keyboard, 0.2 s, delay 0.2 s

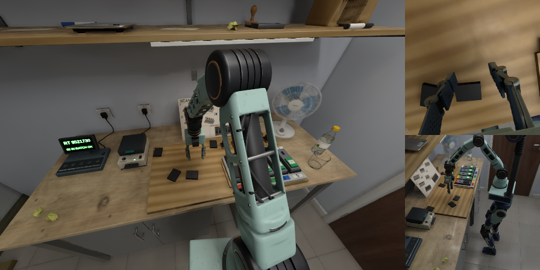R -37 600 491, 1 100 -1, 99 -1 13, 64. Base. Camera 703, 0 67 75, 100 0 0

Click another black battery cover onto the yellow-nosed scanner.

> a46 f5 w17 e1
